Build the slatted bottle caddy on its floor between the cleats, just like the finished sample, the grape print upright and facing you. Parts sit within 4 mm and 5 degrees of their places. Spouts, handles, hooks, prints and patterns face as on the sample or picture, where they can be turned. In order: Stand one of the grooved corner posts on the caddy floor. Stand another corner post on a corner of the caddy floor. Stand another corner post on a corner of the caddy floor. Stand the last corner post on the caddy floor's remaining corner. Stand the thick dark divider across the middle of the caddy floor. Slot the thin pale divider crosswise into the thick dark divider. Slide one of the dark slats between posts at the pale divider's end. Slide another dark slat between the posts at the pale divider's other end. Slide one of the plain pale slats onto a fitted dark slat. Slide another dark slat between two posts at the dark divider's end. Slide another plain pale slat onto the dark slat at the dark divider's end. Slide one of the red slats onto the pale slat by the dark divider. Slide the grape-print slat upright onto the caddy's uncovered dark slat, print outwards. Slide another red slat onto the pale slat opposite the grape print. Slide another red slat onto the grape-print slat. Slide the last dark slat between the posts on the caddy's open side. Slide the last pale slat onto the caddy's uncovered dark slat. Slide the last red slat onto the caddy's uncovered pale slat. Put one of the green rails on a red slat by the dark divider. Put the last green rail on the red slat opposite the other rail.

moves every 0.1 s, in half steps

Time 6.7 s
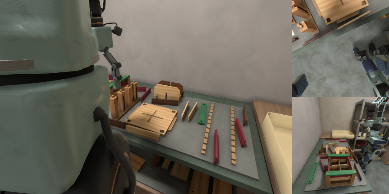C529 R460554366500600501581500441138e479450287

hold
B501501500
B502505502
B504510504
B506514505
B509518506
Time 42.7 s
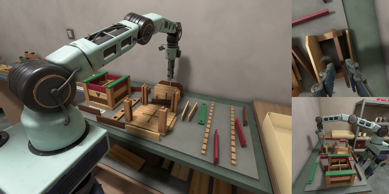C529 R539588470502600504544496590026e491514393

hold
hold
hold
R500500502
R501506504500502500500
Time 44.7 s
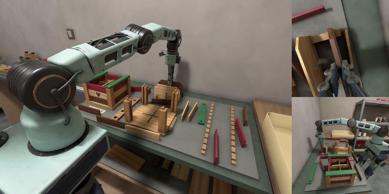C529 R539596471502600503545497589009e491522395

R500472500
R500472500
R500472500
R500468500
R496452493
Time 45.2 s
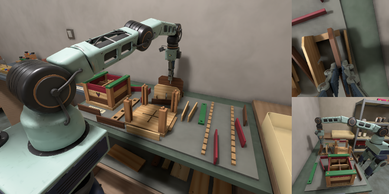C529 R540588471502600503545496589008e491519395

R492436483
R485420466
R475414452
R467410433498500502500
R457406415
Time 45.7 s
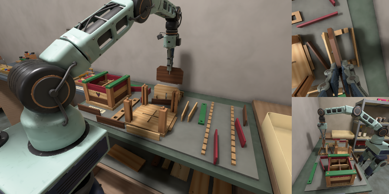C529 R534567460502600503545496589008e489491382

R451418404
R448440401
R450466400
R450488400497500503500
R448508401
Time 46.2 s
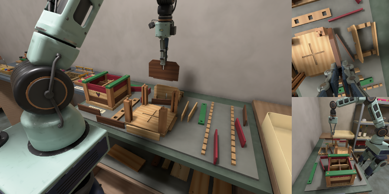C529 R521553434502600503545496589008e477463358

R448528401
R453554404497500503500
R457578413
R467598433
R478604456
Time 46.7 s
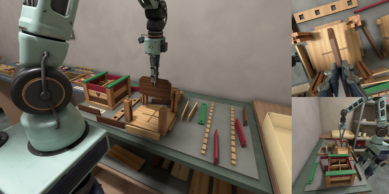C529 R509570410501600502545498589008e468455346

R487600476
R494584491
R498560498
R500532500
R500512500
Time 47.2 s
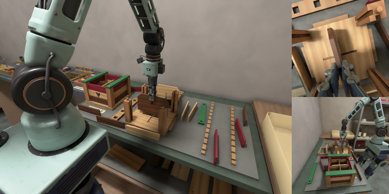C529 R507590407500600501545499589008e475459352

R500502500
hold
hold
hold
R500506500502500498500
R500512500
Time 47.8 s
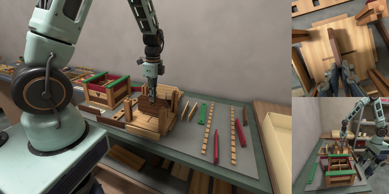C529 R507592407501600502545498589008e475459352

R500514498502500498500
R500512500
R500512498
R500510500
R500508500
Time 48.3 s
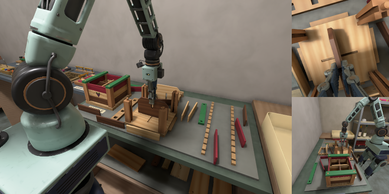C529 R507595407502600502545497589008e476460353

R500504500
hold
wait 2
R500502500500500500510
hold
hold
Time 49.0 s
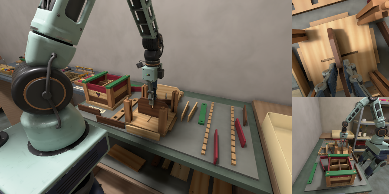C529 R507595407502600503545497589019e476461354

hold
R500498500
R500490500
R500478502
R500462502
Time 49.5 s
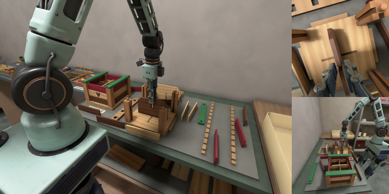C529 R507592407502600503545497589018e475460353

R504452507
R516464525
R530484545
R545496568
R555498586498500500500
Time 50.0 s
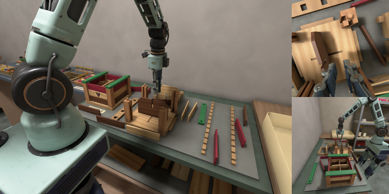C529 R515585419502600502545497589018e477462355

R559500596
R562502597500500500500
R564500597500500500500
R561500595
R555504584
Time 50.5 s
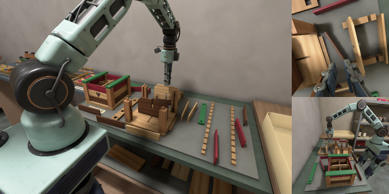C529 R531585445500600500545500589018e489480373

R546508570502498500500
R530514545
R515518523
R506510509
R502502502
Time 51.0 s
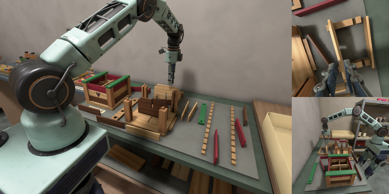C529 R537589453500600501544499590018e493494381

hold
hold
hold
hold
R500508500500502500500
R500516500
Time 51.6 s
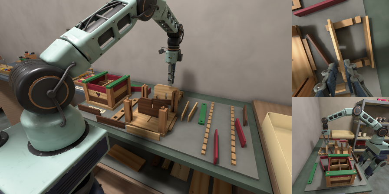C529 R537589453501600501545499589018e493493381

R500526502
R500530502
R500532500
R500528498
R500518500
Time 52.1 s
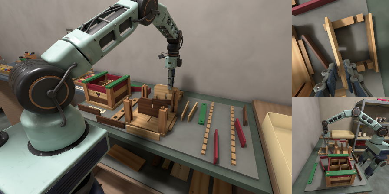C529 R537597453501600501545499589018e494497382

R500508500500500500488
hold
hold
hold
hold
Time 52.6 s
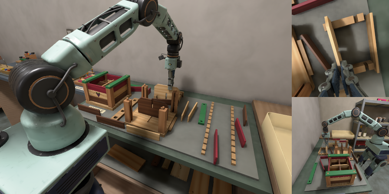C529 R537598453501600501545499589005e494497382

R500496500
R500492500500500500497
R500484500
R500478500
R500472500
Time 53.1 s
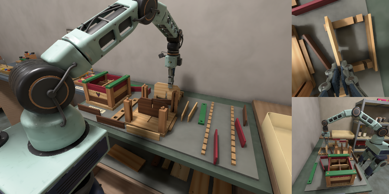C529 R537594453501600501545499589005e494496382

R500472500
R500472500
R500468498
R496448493500506500500
R490426484500514500500
